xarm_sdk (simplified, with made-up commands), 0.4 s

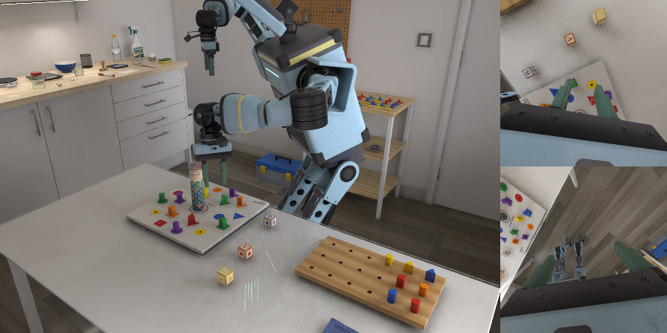R 361 -237 425, 0 0 -100, 0 -100 0, 110. L 455 405 211, 0 24 -97, 100 2 0, 42. Base. Camera 615 1527 778, -21 -88 -42, -97 24 -1
right.set_servo_cartesian([360.9, -237.2, 425.2, -179.9, -0.1, 0.0])
right.set_gripper_position(850)
left.set_servo_cartesian([455.1, 405.5, 211.2, 179.8, -13.8, 91.3])
left.set_gripper_position(323)
base.move(0.0, 0.0, 0.0)

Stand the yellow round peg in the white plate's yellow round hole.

right.set_servo_cartesian([360.9, -237.2, 425.3, -179.9, -0.1, 0.1])
left.set_servo_cartesian([367.6, 458.0, 209.4, 180.0, -10.8, 90.7])
base.move(0.1, -0.1, 0.0)
